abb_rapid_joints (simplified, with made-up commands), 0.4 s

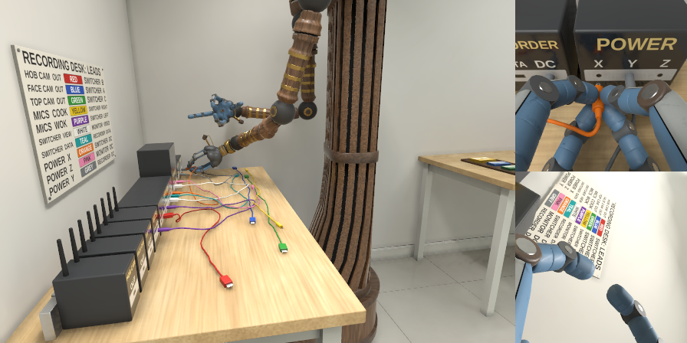R joints -40 -11 42 105 100 -75 -72, 543 -37 357, 25 96 7, 18 -12 98, 26, tips 0 -23 163, 146 0 158, 0 23 163, -146 0 158. L joints -30 14 -24 58 -66 -58 -127, 693 -83 58, 89 19 -42, 44 -63 64, 8, tips 0 12 178, 17 -1 176, -1 -16 176, -13 0 174. Torso joints 600. Base. Camera 219 1488 436, 7 -97 -25, -100 -7 -3
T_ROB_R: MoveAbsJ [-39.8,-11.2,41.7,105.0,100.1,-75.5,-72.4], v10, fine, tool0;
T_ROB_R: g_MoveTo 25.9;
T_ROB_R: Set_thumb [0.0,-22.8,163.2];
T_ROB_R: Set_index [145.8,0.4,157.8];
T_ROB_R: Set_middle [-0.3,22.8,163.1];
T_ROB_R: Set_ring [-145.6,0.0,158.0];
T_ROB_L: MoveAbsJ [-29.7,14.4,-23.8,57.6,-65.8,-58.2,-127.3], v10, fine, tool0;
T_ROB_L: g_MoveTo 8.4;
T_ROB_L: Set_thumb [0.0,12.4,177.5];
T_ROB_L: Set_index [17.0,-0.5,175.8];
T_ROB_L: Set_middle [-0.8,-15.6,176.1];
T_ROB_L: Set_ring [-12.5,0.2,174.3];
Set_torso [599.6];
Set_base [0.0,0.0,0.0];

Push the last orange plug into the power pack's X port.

T_ROB_R: MoveAbsJ [-39.8,-11.1,41.7,105.0,100.0,-75.4,-72.4], v10, fine, tool0;
T_ROB_R: g_MoveTo 26.1;
T_ROB_R: Set_thumb [0.0,-23.5,162.3];
T_ROB_R: Set_index [145.9,0.0,157.7];
T_ROB_R: Set_middle [-0.3,23.3,163.2];
T_ROB_R: Set_ring [-145.0,0.0,157.7];
T_ROB_L: MoveAbsJ [-29.5,14.2,-23.8,57.8,-65.9,-58.0,-127.5], v10, fine, tool0;
T_ROB_L: g_MoveTo 0.0;
T_ROB_L: Set_thumb [0.0,7.1,174.6];
T_ROB_L: Set_index [12.8,-0.3,173.6];
T_ROB_L: Set_middle [0.2,-10.2,173.6];
T_ROB_L: Set_ring [-11.2,-0.5,173.7];
Set_base [0.1,0.0,0.0];
